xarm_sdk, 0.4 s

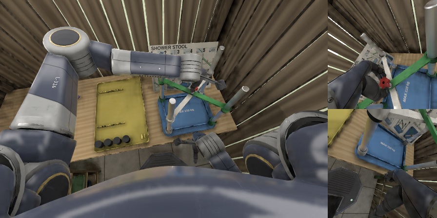R 167 -170 926, -40 2 -92, 88 -26 -39, 96, tips 15 -12 123, 21 106 124, 4 106 125, -13 107 122, -28 104 102. L 423 -187 1089, 0 0 -100, -79 61 0, 28, tips 15 -25 124, 24 -68 126, 6 -68 125, -10 -43 56, -22 -42 51. Base. Head -6 64. Camera 94 -8 1565, 44 -5 -90, -11 -99 0
right.set_servo_cartesian([167.0, -169.6, 926.4, -157.0, 5.0, 75.9])
right.set_gripper_position(850)
right.move_thumb(14.9, -12.0, 123.1)
right.move_index(21.1, 105.6, 124.2)
right.move_middle(3.9, 106.3, 125.3)
right.move_ring(-12.5, 106.7, 121.6)
right.move_little(-28.1, 104.4, 102.2)
left.set_servo_cartesian([423.4, -186.6, 1088.7, 179.7, 0.0, -127.5])
left.set_gripper_position(247)
left.move_thumb(15.3, -25.0, 124.2)
left.move_index(24.2, -67.8, 125.6)
left.move_middle(5.8, -67.9, 124.9)
left.move_ring(-10.2, -43.0, 56.1)
left.move_little(-22.1, -42.3, 50.8)
base.move(0.0, 0.0, 0.0)
head.move(-6.2, 64.0)

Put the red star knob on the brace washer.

right.set_servo_cartesian([167.1, -169.5, 926.4, -157.0, 5.0, 75.9])
left.set_servo_cartesian([422.6, -184.7, 1075.9, 179.7, 0.0, -127.4])
left.set_gripper_position(116)
left.move_thumb(16.6, -38.9, 121.2)
left.move_index(22.5, -60.6, 123.3)
left.move_middle(5.6, -61.6, 122.9)
left.move_ring(-10.6, -42.5, 55.9)
left.move_little(-21.7, -42.3, 50.7)
head.move(-6.1, 63.8)
